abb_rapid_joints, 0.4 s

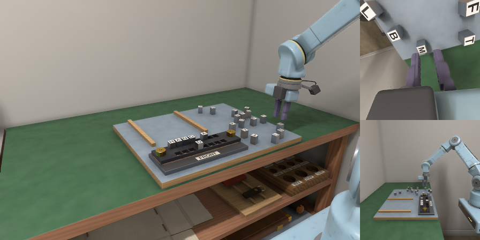R joints 68 42 47 109 -51 55 -100, 458 -263 75, 1 6 -100, 99 -11 1, 21. Torso joints 524. Camera -37 391 363, 81 -46 -37, -50 -87 0
MoveAbsJ [67.9,41.7,47.5,109.1,-51.2,55.1,-99.8], vmax, fine, tool0;
g_MoveTo 21.0;
Set_torso [524.3];

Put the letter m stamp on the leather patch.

MoveAbsJ [65.8,41.0,45.8,110.2,-55.0,54.2,-101.1], vmax, fine, tool0;
